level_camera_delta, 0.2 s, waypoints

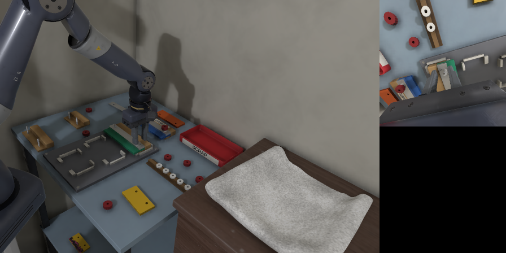R -111 585 822, 0 100 0, -68 0 -73, 28. Camera 652, 6 53 84, 99 -10 0

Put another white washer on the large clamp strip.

R530496471500500500502
